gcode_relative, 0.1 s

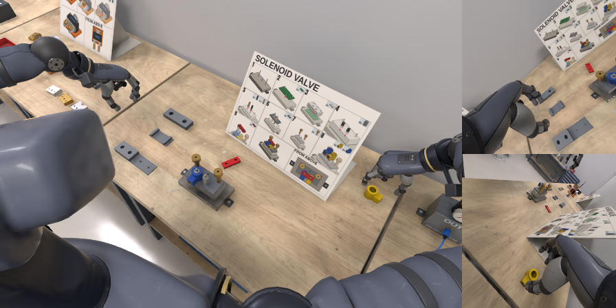R 514 -476 104, 0 0 -100, 15 99 0, 46, tips 15 5 125, 15 89 126, 6 43 74, -10 41 66, -21 39 60. L 543 254 250, 0 0 -100, -86 50 0, 38, tips 16 -20 124, 24 -73 125, 6 -74 125, -10 -40 66, -21 -39 60. Base. Camera 22 -191 799, 59 16 -79, 23 -97 -3

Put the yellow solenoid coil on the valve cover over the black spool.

T1 G91 G1 X5.9 Y-1.8 Z-5.3 A0.0 B0.1 C-4.2 S46.2
T2 G91 G1 X0.0 Y0.0 Z0.0 A0.0 B0.0 C0.0 S38.1
